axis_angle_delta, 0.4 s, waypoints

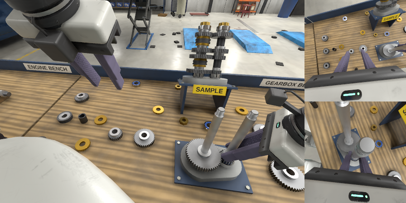R 446 34 80, -2 45 -89, 100 5 0, 29. L 285 314 276, 40 21 -89, 46 -89 0, 47. Base. Head 40 40. Camera 135 55 453, 58 49 -64, 65 -76 0

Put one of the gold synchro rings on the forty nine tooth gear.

right position: 0.0 0.0 0.0; rotation: 0.76 0.53 -0.37 0.2; gripper: 4.4
left position: 0.0 0.0 0.0; rotation: 0.86 -0.39 0.34 0.1
base: 0.0 0.0 0.0
